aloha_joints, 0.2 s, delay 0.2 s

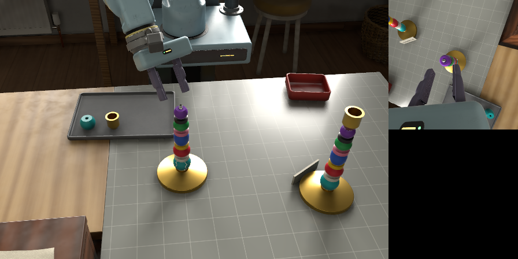R joints -5 37 -31 87 50 58 80, 701 -86 214, 54 29 -79, 46 -89 -1, 37. Torso joints 449. Camera 1293 -91 656, -74 8 -67, 10 100 0
[-0.087, 0.643, -0.549, 1.521, 0.864, 1.013, 1.396, 0.52, 0.449]

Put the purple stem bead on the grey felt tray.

[-0.101, 0.699, -0.535, 1.502, 0.918, 0.958, 1.406, 0.52, 0.449]
